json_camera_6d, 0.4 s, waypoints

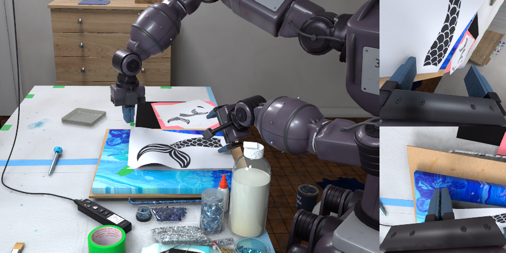R -189 -29 1382, -3 92 39, 92 -14 38, 2. L 86 16 1287, -43 32 85, -31 -93 20, 94. Camera 607, 3 -92 -39
{"right": {"position": [-0.189, -0.029, 1.382], "rotation": [-0.402, -0.371, 0.837, 0.915, -0.136, 0.380], "gripper": 0.002}, "left": {"position": [0.086, 0.016, 1.287], "rotation": [-0.850, 0.180, -0.496, -0.311, -0.930, 0.197], "gripper": 0.094}}

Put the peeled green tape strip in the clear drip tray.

{"right": {"position": [-0.246, -0.041, 1.392], "rotation": [-0.565, -0.367, 0.739, 0.823, -0.189, 0.535], "gripper": 0.000}, "left": {"position": [0.086, 0.017, 1.287], "rotation": [-0.850, 0.181, -0.495, -0.312, -0.930, 0.195], "gripper": 0.094}}
